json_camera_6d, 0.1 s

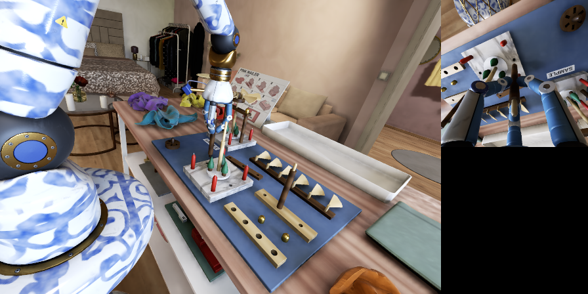R -22 -59 628, -13 87 47, 27 -42 86, 9, tips 0 -13 146, 11 6 146, -11 6 146. Base. Camera 408, 14 -87 -47
{"arm": {"position": [-0.022, -0.059, 0.628], "rotation": [-0.953, -0.241, 0.181, 0.272, -0.424, 0.864], "gripper": 0.009, "thumb": [0.000, -0.013, 0.146], "index": [0.011, 0.006, 0.146], "middle": [-0.011, 0.006, 0.146]}, "base": [0.000, 0.000, 0.000]}

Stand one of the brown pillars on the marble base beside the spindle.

{"arm": {"position": [-0.028, -0.047, 0.633], "rotation": [-0.953, -0.244, 0.178, 0.270, -0.424, 0.865], "gripper": 0.000, "thumb": [0.000, 0.004, 0.136], "index": [-0.012, -0.007, 0.129], "middle": [0.012, -0.007, 0.129]}, "base": [0.000, 0.000, 0.000]}
